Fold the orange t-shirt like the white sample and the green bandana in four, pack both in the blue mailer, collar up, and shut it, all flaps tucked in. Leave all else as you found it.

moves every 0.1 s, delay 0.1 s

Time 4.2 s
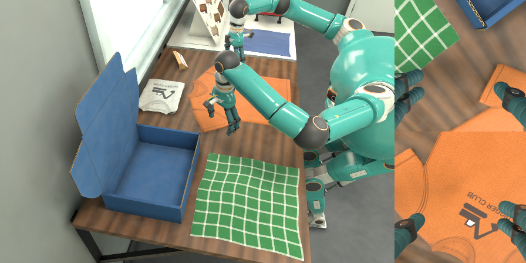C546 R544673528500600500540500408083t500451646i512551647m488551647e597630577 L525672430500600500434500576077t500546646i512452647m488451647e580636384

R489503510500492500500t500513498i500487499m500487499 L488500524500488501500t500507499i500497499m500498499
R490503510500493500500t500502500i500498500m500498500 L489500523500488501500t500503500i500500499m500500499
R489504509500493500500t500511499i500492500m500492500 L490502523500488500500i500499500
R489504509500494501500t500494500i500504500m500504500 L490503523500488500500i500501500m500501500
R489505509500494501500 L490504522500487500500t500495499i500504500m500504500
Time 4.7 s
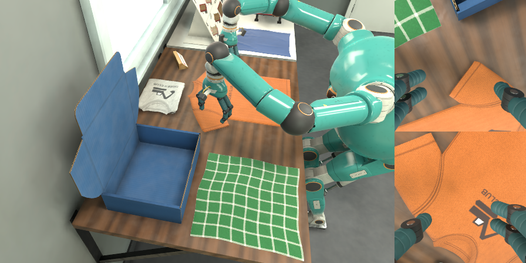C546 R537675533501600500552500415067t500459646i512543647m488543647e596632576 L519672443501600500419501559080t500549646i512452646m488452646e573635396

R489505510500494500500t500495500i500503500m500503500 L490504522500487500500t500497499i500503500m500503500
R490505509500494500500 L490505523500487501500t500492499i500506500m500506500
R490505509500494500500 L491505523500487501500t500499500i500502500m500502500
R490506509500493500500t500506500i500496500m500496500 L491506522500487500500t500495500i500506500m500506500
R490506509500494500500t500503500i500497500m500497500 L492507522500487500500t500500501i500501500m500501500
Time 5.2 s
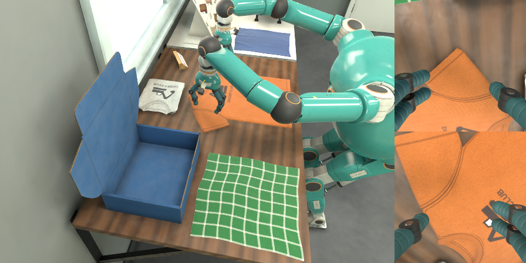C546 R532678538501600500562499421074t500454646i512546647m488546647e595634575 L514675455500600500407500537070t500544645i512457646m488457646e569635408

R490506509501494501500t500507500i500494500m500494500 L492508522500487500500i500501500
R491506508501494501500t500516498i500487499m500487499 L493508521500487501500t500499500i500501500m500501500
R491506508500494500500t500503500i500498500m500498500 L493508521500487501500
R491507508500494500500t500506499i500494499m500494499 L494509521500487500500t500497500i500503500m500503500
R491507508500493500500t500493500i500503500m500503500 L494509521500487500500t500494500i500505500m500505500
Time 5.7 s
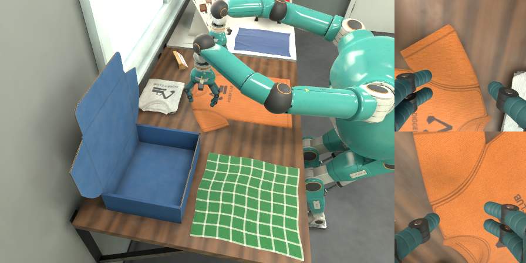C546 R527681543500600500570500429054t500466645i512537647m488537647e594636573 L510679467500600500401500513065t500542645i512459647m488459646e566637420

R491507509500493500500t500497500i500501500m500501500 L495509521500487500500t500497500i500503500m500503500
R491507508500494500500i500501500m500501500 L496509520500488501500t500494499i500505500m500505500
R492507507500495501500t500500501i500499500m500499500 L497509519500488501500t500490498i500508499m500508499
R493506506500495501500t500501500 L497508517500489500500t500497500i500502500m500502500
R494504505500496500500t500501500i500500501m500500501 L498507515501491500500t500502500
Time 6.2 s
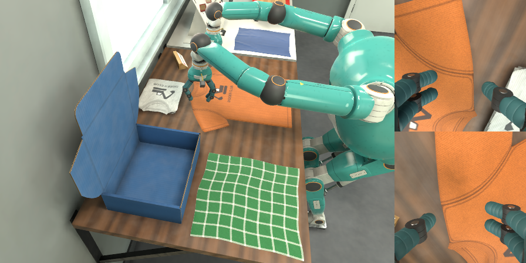C546 R522685547500600500578500438057t500462646i512537646m488537646e592638570 L507684477500600500401500489048t500532644i512467646m488467646e565639432

R495504504500496500500t500504499i500497500m500497500 L499506511501493500500t500505501
R496503503t500501500i500499500m500499500 L499505508500495500500
R497502502500498500500 L500503506500496500500
R498501501 L500501504500497501500
L500501502
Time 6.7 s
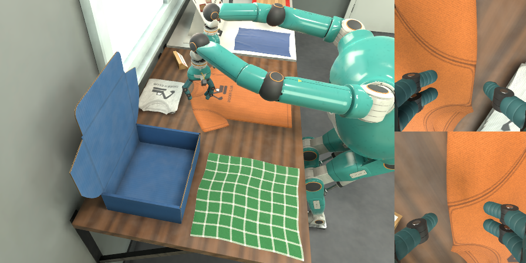C546 R520687549500600500582499442054t500464645i512535647m488535647e591639567 L507687482500600500402501478054t500536645i512465647m488465646e565640438

hold
R500500500
hold
R500501500i500499500m500499500 L500501500t500499500i500501500
R501504498t500504500i500497500m500497500 L501504499t500496500i500503500m500503500
R501507496t500502500 L502508499t500498500i500502500m500502500
R501510495t500507499i500494499m500494499 L502511500t500493499i500505499m500505499
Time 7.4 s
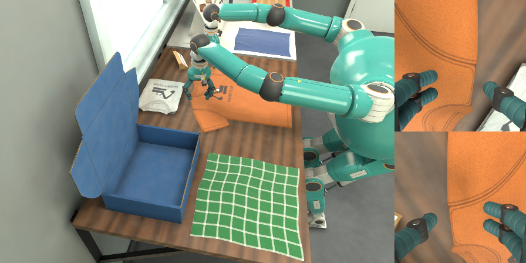C546 R520688548500600500582500442051t500466645i512534647m488534647e591640567 L507688483500600500402500478051t500534645i512467647m488466646e565641437

R502511494t500501500i500498500m500498500 L502513500t500499500i500502500m500502500
R503512494t500505499i500496499m500496499 L503514499t500495500i500504500m500503500
R502511495t500500501i500500501m500500501e501502503 L503514499t500501501i500499501m500499501
R501510495 L502512500i500500501m500500501
R501508496 L502510500
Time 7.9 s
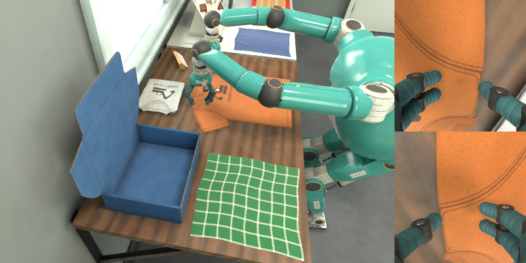C546 R521693546500600500582500442043t500470645i512530646m488530646e591642569 L508694482500600500403500478043t500530645i512470646m488469646e564644435

R501505498t500499500 L501505500m500501500
hold
R500500500
hold
R500501500 L500501500
R500502500 L500502500
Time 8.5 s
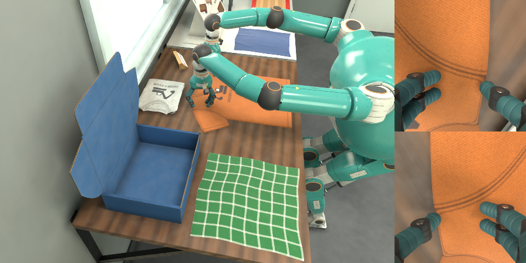C546 R521696544500600500582500442045t500468646i512531647m488531647e591643569 L509697482500600500402500478045t500532646i512469647m488469647e564646434

R500503500 L501504500
R500504500 L501505500
R501504500 L501505499
R501505500 L501506500
R500505500 L501506500
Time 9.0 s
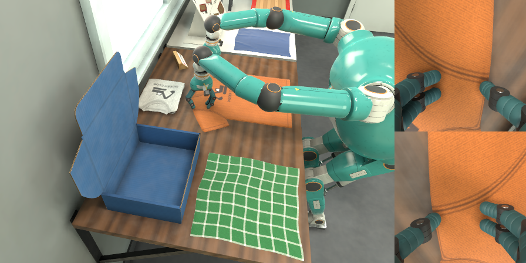C546 R522698544500600500582500442045t500468646i512531647m488531647e591644569 L509699482500600500402500478045t500532646i512470647m488470647e564647433

R500504499 L501507500i500500499
R500503499 L500508500i500499500
R499502500 Lm500498501
Ri500500499m500500499 Lt500499500i500498501
Lm500497501
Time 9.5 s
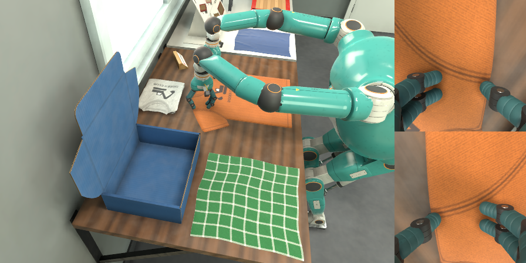C546 R522699544500600500582500442045t500468646i512531647m488531647e591645569 L510699482500600500402500478044t500532646i512471646m488471646e564647433

Li500497501
Lt500499499
Lm500496501
Lm500496502
Li500497502
R499502500i500500501 L500504500
Rt500503499i500499500m500499500 L500502500t500499500i500500501m500500501
Rt500513497i500491499m500491499 Lt500489498i500508499m500508499
Rt500522493i500484496m500484496 Lt500481495i500514496m500515496
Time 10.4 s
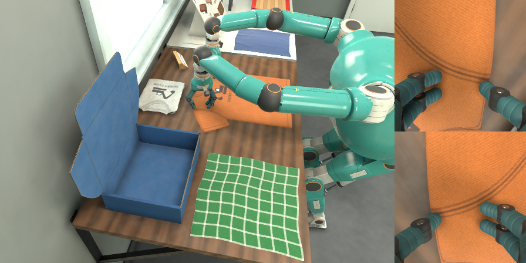C546 R522699544500600500582499442044t500470645i512531646m488531646e591645569 L510699482500600500402500478043t500530645i512471647m488471647e564647433

Rt500523492i500481495m500481495 Lt500481495i500515496m500515496
Rt500513496i500487497m500487497 L499502499500500500500t500490498i500510498m500510498
Rt500502502i500496501m500496501 Lt500499501i500504500m500503500
Rt500496504i500501502m500501502 Lt500503502i500500501m500500501
Rt500491504i500506502m500505502 Lt500507503i500496502m500496502
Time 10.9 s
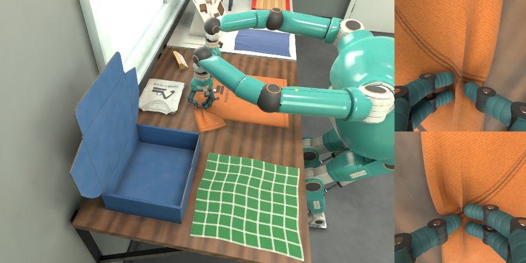C546 R521699544500600500582500442005t500491640i512513643m488513643e591645569 L510700482500600500402500478011t500513641i512485644m488485644e564647433

Rt500486504i500510503m500510503 Lt500511503i500492502m500491502
Rt500485504i500512503m500512503 Lt500512503i500490502m500489502
Ri500510502m500511502 Lt500511502i500490502m500490502
Rt500492501i500509501m500509501 Lt500508502i500492502m500492502
Rt500493501i500507501m500507501 Lt500506502i500494502m500494502
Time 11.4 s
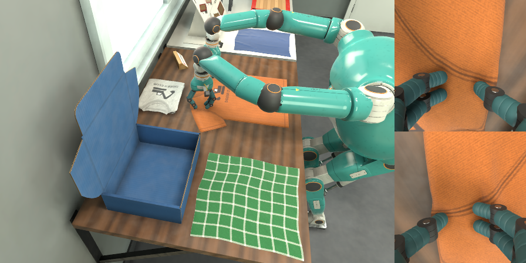C546 R521699544500600500582500442031t500476645i512523646m488524646e591645569 L510699482500600500402500478032t500525645i512476646m488476646e564647433

Ri500506501 Lt500505501i500494501m500494501
Rt500501500i500501500m500501500 Lt500499499i500499500m500499500
Rt500511497i500492498m500492498 Lt500490497i500507498m500507498
Rt500520493i500484496m500485496 Lt500481494i500514497m500514497
Rt500523490i500481494m500481494 Lt500475490i500519494m500519494
Rt500519492i500483495m500483495 Lt500477490i500519494m500519494
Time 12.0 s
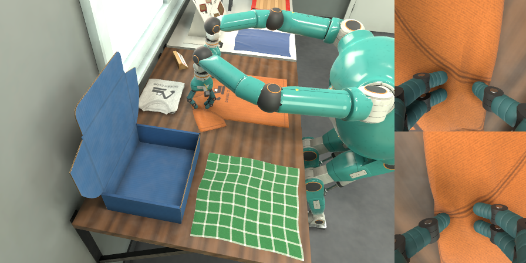C546 R521699544500600500582500442020t500483643i512520645m488520645e591645569 L510700482500600500402500478023t500519643i512480645m488480645e564647433

Rt500508498i500491498m500491498 Lt500487495i500513496m500512496
Rt500499503i500498501m500498501 Lt500497501i500505500m500505500
Rt500494505i500502503m500502503 Lt500501503i500502501m500502501
Rt500494505i500503503 Lt500502503m500501501
Rt500492505i500505503m500504503 Lt500502502i500501501
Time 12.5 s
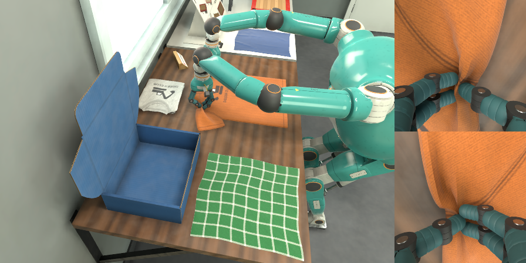C546 R521699544500600500582500442000t500496639i512507642m488508642e591645569 L510700482500600500402500478000t500507640i512490644m488490644e564647433

Rt500490505i500506503m500506503 Lt500500501i500502500m500502500
Ri500506503m500506503 Lt500500501i500501501m500501501
Rt500498501i500503501m500503501 Lt500496499i500504499m500504499
Rt500506498i500496499m500496499 Lt500490496i500509497m500509497
Rt500512495i500491497m500491497 Lt500492497i500507498m500508498
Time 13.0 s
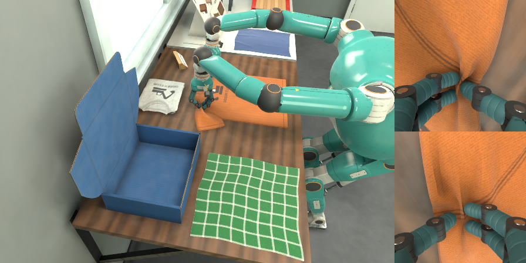C546 R521699544500600500582500442009t500487645i512513646m488513646e591645569 L510700482500600500402500478001t500508643i512491645m488491645e564647433

Rt500513494i500490496m500490496 Lt500494498i500506498m500506498
Rt500515493i500487495m500487495 Lt500490495i500509496m500509496
Rt500515493i500488495m500487495 Lt500487493i500512495m500512495
Rt500520488i500483492m500483492 Lt500481489i500517492m500516492
Rt500523485i500480490m500481490 Lt500475484i500521489m500521489
Rt500524484i500479489m500480490 Lt500475484i500521489m500521489
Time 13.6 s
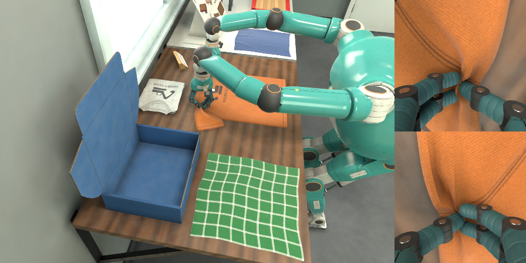C546 R521699544500600500582500442000t500496642i512506644m488506644e591645569 L510700482500600500402500478000t500507642i512493644m488493644e564647433

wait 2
Ri500481490 Lt500475484
Rt500523484
hold
Rm500483491 Lm500521489
R500499501 L500500500
R500497501 L500498500
R501494500 L500494500
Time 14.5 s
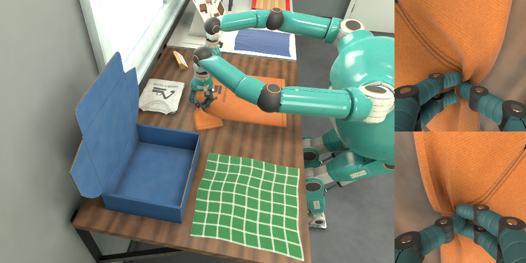C546 R521699544500600500582500442000t500497642i512503644m488503643e591645569 L510700482500600500402500478000t500506642i512493644m488493644e564647433

R501489500 L500488500
R501485500500500501500 L500484500
R501483500 L501483500500500501500
R502483500501500502500 L501483500500500503500
R502483499501500504500 L501483499501500504500
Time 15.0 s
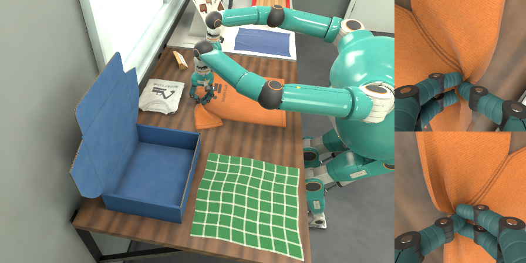C546 R522691544498600500582501442000t500497642i512503644m488503643e592641571 L510692482498600500402498478000t500506642i512494644m488493644e564643432

R502483499501500505500 L502483499501500505500
R502483500501500505500 L502483500501500505500
R502483500501500505500 L502483500501500505500
R502483500501500505500 L501483499501500505500
R502483499501500505500e505489507 L502483499501500505500
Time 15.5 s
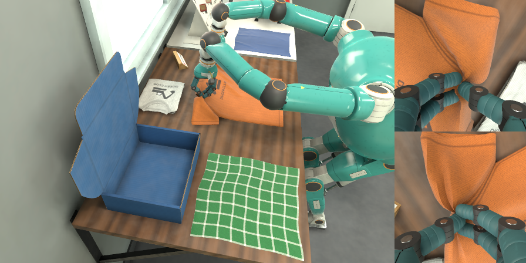C546 R523683544490599502581510442000t500497642i512503644m488503643e594637575 L510683482490599502403490478000t500506642i512494644m488493644e565639427

R502483499501500505500e504488506 L502483500501500505500
R502483500501500505500t500519487i500483490e504490506 L502483500501500505500
R502483500501500505500m500488494e506490507 L502483500501500504500
R503484499501500504500e506491506 L503484499501500504500
R503483499500500504500e506491506 L503483499501500505500
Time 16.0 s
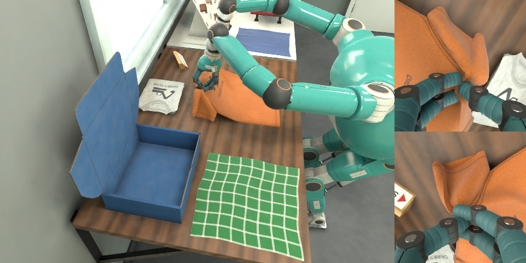C546 R524673544480598504580519443000t500503640i512500642m488497641e597632579 L511674482481598504404482478000t500506642i512494644m488493644e566635423

R502486500500500504500i500484491m500487493e504494505 L503485499501500504500
R501490500501500503500e504496504 L502489500501500503500i500520489
R501494500501500502500t500519487e502497502 L500494500
Re501499501 L500499500500500501500
Ri500485492
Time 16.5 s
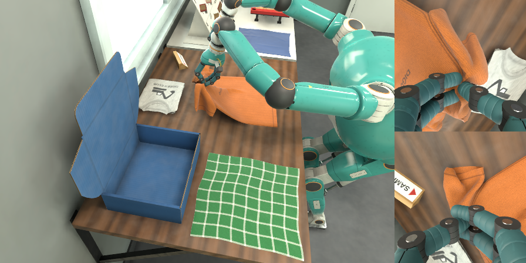C546 R525668544475597505578524443000t500504640i512498642m488497641e599628581 L512668482475597505405477477000t500506642i512494644m488493644e567632420

Rt500519486m500486492
Ri500484491
Rm500485492
Rt500517488i500486492m500487494
Rt500512492i500491495m500492497 L500500500
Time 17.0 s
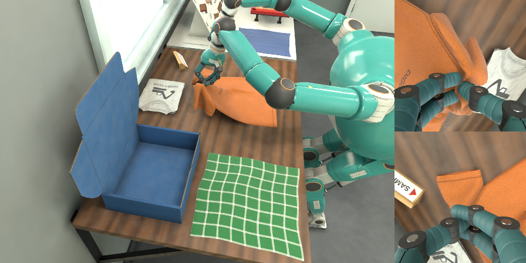C546 R525668544475597505579524443000t500504640i512498643m488497642e599628581 L512668482475597505406476477000t500506642i512494644m488493644e567632420

Rt500507495i500495498m500497499
Rt500501498i500500501m500501501
Rt500495501i500504502m500506503
Rt500493503i500506503m500507504
Rt500493503i500506503m500508504
Ri500506503
Rt500493502i500506502
Ri500506502m500508503
Rt500493502
Ri500507503
Rt500492502m500509504
hold
Ri500508503m500510504
Rt500492503
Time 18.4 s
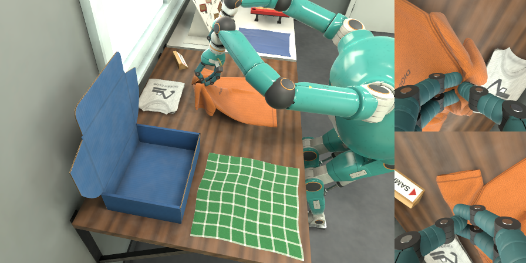C546 R525668544475597505579524443000t500499640i512500645m488499643e599628581 L512668482475597505405476477000t500506642i512494644m488493644e567632420

hold
R499501499500499499500
R498503498500498499500t500491502m500512505
R497505496500498498500t500488503i500503500m500514505
R496506496500497497500t500483503i500507500m500519505
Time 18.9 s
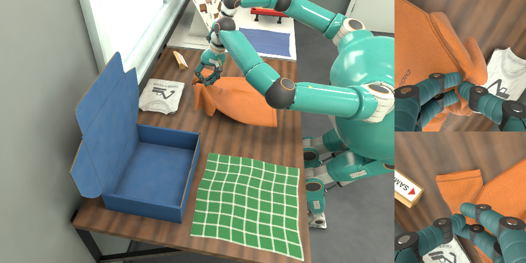C546 R524668543476597505579523444000t500497640i512508647m488499643e599629581 L512668482475597505405476477000t500506642i512494644m488493644e567632420

R496507496500496497500t500489502m500511502
R496508495500496497500t500492502i500508500m500508501
R496507495500497497500t500494502i500507500m500506500
R496507495500497497500t500497501m500504499
R496507495500496497500t500497501i500504500m500504499
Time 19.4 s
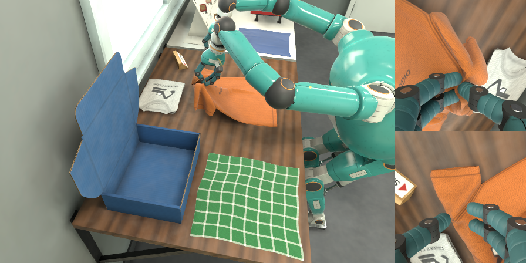C546 R522672541481598503584518449023t500478644i512518647m488519648e595631575 L512668482475597505405476477000t500506642i512494644m488493644e567632420

R495508495500496497500i500503499
R495507495500496497500t500497501i500504500m500503500
R496507495500496497500t500497501i500504500m500503500
R496507495500496497500t500498500i500503500
R495507495500496497500t500496500i500504500m500504500
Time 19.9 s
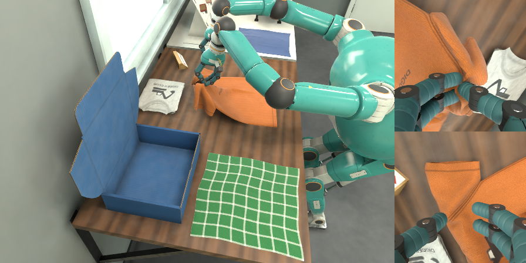C546 R520676538487599502589512456031t500475645i512523647m488524647e592633568 L512668482475597505405476477000t500506642i512494644m488493644e567632420

R495507495500497497500t500499500i500502500m500501500
R495507494500497497500t500496500i500505499m500504499
R495507494500496497500t500499500i500502499m500501499
R495507495500496498500t500495500i500506500m500506499
R496507495500496498500t500498500i500502500m500502500
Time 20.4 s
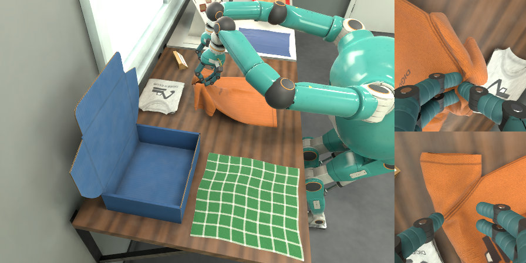C546 R517680535493600501592507462038t500471645i512527646m488527647e590635561 L512668482475597505405476477000t500506642i512494644m488493644e567632420

R496507495500496497500t500494500i500506500m500507500
R495507495500496497500t500498500i500502500m500502500
R495506495500497497500t500494500i500506500m500506500
R496506496500497497500t500498500i500502500m500502500
R497504497t500495500i500505500m500505500
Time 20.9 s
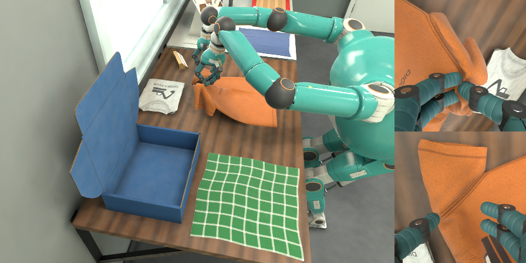C546 R515684532499600500595501469051t500465645i512533646m488533647e588637544 L512668482475597505405476477000t500506642i512494644m488493644e567632420

R499502498500499499500t500497500i500503500m500503500e502501467
R500501499500499500500e501500473
R501501499e502501486
hold
hold
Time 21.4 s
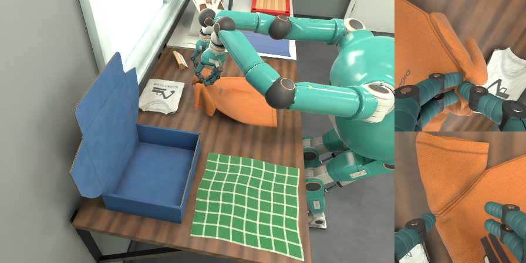C546 R515685531500600500596500471057t500462645i512536646m488536647e589637534 L512668482475597505405476477000t500506642i512494644m488493644e567632420

hold
hold
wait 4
R499502500e498501513
R499505500e497502523
R499509501500499500500
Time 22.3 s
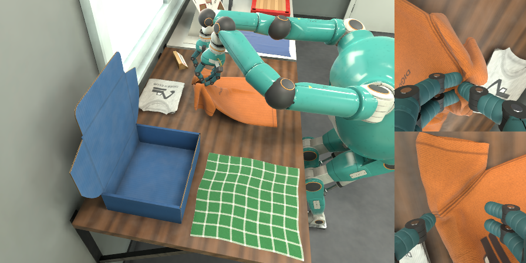C546 R515685531500600500596500471057t500462645i512537646m488537646e589638535 L512668482475597505406476477000t500506642i512494644m488493644e567632420

R499510500
R498511500500499500500e500506493
R498511500500499500500e500506489
R499511500500499500500e500506496
R499511501500499500500e499506503
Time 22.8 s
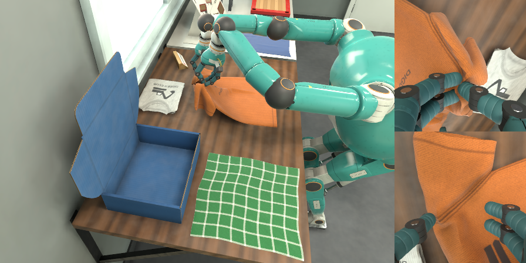C546 R514691532500600500596500472057t500462645i512537646m488537646e588640537 L512668482475597505405476477000t500506642i512494644m488493644e567632420

R499511501500499500500e499506500
R499511500500499500500e500506496
R499511499e500506499
R499511500e499506504
R499509500e500505501
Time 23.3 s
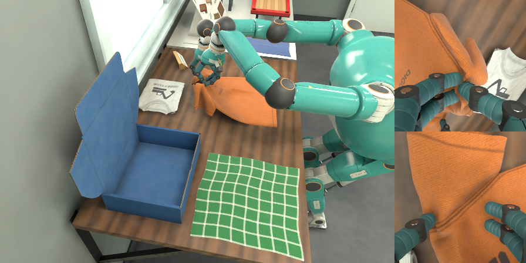C546 R513697532500600500596500474057t500462645i512537646m488537646e588643537 L512668482475597505405476477000t500506642i512494644m488493644e567632420

R500505500e500503495
R500503500
R500502500
hold
hold
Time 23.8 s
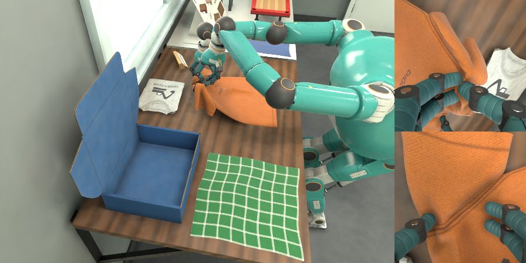C546 R513699532500600500597500474057t500462645i512536646m488536646e588645537 L512668482475597505406476477000t500506642i512494644m488493644e567632420

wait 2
Ri500501501m500501501
hold
Rm500502501
Rt500503500i500498500m500498500
Rt500510499i500492499m500492499
R499503500t500517497i500487498m500487498
Rt500515497i500487498m500487498
R499502500m500491499
Rt500504500i500495500m500495500
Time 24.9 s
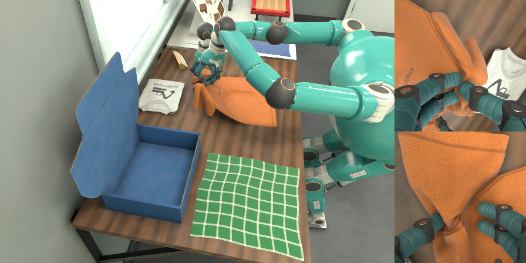C546 R513699532500600500597500474033t500476643i512526645m488526645e588645537 L512668482475597505405476477000t500506642i512494644m488493644e567632420

Rt500501501
Rt500496502i500502501m500502501
Rt500491502i500506501m500507501
Rt500490502i500508502m500508502
Rt500491502i500508502m500509502
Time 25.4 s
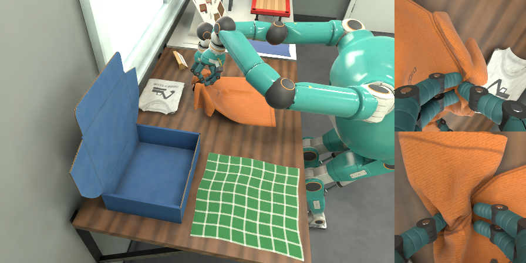C546 R513699532500600500597500474032t500475644i512524645m488524645e588645537 L512668482475597505405476477000t500506642i512494644m488493644e567632420

Rt500493501i500507501m500507501
Rt500495501i500506501m500507501
Ri500506501
Rt500503499i500499500m500499500
Rt500513497i500491498m500491498
Rt500523493i500483496m500483496
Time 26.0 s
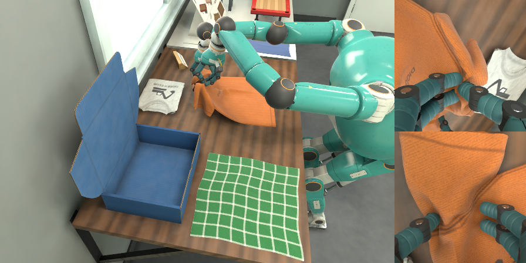C546 R513699532500600500596500474046t500467646i512531647m488531646e588645537 L512668482475597505405476477000t500506642i512494644m488493644e567632420

Rt500525491i500480494m500480494
Rt500518494i500484496m500484496
Rt500506499i500492499m500492499
Rt500499502i500498501m500498501
Rt500494503i500503502m500504502
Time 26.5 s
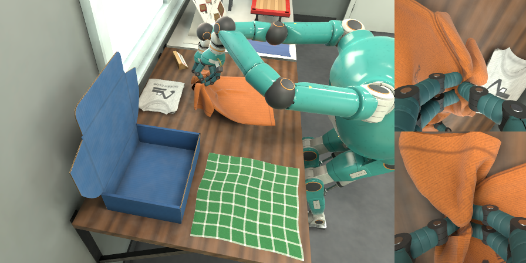C546 R513700532500600500596500474003t500492639i512512643m488511642e588645537 L512668482475597505405476477000t500506642i512494644m488493644e567632420

Rt500487505i500509503m500510503
Rt500485505i500512503m500512503
Ri500511503m500510503
Rt500492502i500510502m500508502
Rt500501501i500501501m500501501e500501505
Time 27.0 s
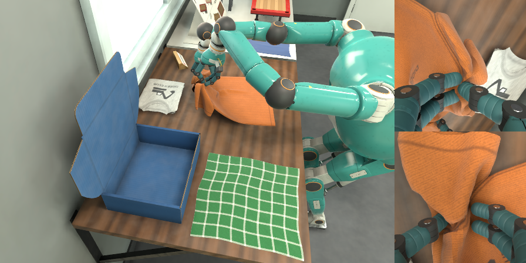C546 R513699532500600500596500474027t500477645i512522646m488522646e588645537 L512668482475597505406476477000t500506642i512494644m488493644e567632420

Rt500509498i500494499m500495499
Rt500517495i500487497m500488497
Rt500519492i500484495m500485495
R500502500t500515494i500486496m500487496
Rt500506499i500493499m500494499
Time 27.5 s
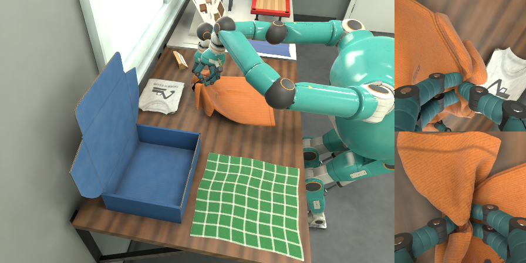C546 R513700532500600500596500474002t500492640i512511643m488511643e588645538 L512668482475597505405476477000t500506642i512494644m488493644e567632420

Rt500502500i500496500m500497500
Rt500501501i500498500m500498501
R500501500t500505499i500495499m500495500
R500502500t500505499
Rt500511495i500490497m500491497
Rt500513494i500488496m500489496
Rt500515493i500487495m500488495
